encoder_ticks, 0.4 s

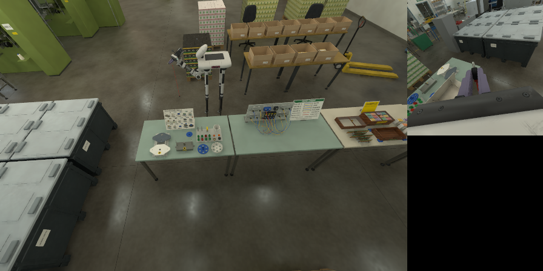R joints 12 122 -34 86 72 -96 41, 627 306 675, 72 57 -38, 62 -79 -1, 13. Torso joints 602. Base. Camera 236 2382 1783, 0 -59 -81, -100 6 -4
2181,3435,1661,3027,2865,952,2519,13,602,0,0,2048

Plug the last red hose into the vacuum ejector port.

2181,3436,1661,3027,2865,952,2519,0,602,1,0,2048
